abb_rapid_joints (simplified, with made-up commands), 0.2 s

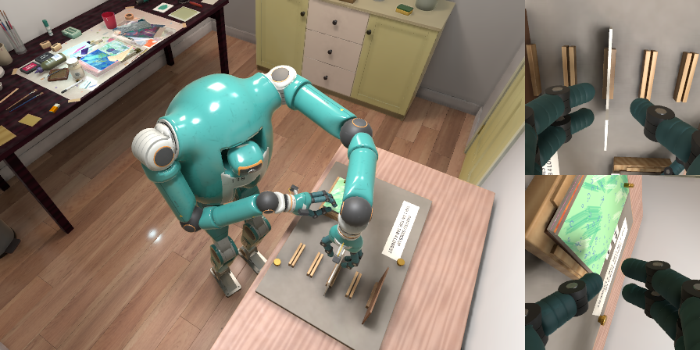R joints 20 -1 -38 116 24 -56 -24, 378 171 96, 44 83 -35, 3 37 93, 15, tips 0 -17 145, 12 15 147, -12 15 147. L joints 99 26 -66 61 -92 97 -104, 551 14 179, -1 0 -100, -94 -35 1, 28, tips 0 23 145, 12 -22 147, -12 -23 147. Torso joints 476. Base. Camera 772 -441 1100, -50 40 -77, 62 78 0
T_ROB_R: MoveAbsJ [20.4,-0.5,-37.6,115.8,24.1,-55.8,-24.2], v10, fine, tool0;
T_ROB_R: g_MoveTo 14.6;
T_ROB_R: Set_thumb [0.0,-16.5,145.1];
T_ROB_R: Set_index [11.5,15.3,146.9];
T_ROB_R: Set_middle [-11.5,15.2,146.8];
T_ROB_L: MoveAbsJ [99.0,26.1,-66.1,60.9,-92.0,97.0,-104.3], v10, fine, tool0;
T_ROB_L: g_MoveTo 28.2;
T_ROB_L: Set_thumb [0.0,23.0,145.5];
T_ROB_L: Set_index [11.5,-22.0,147.0];
T_ROB_L: Set_middle [-11.5,-22.6,147.0];
Set_torso [475.8];
Set_base [0.0,0.0,0.0];

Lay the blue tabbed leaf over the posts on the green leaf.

T_ROB_R: MoveAbsJ [20.1,2.6,-38.4,117.5,26.9,-52.4,-27.1], v80, fine, tool0;
T_ROB_R: g_MoveTo 33.7;
T_ROB_R: Set_thumb [0.0,-25.3,146.1];
T_ROB_R: Set_index [11.5,24.5,146.9];
T_ROB_R: Set_middle [-11.5,24.4,146.8];
T_ROB_L: MoveAbsJ [96.9,27.4,-66.7,63.2,-92.7,95.5,-103.9], v150, fine, tool0;
T_ROB_L: g_MoveTo 17.1;
T_ROB_L: Set_thumb [0.0,18.1,145.5];
T_ROB_L: Set_index [11.5,-16.2,147.0];
T_ROB_L: Set_middle [-11.5,-16.7,147.0];
Set_base [0.0,0.1,0.0];
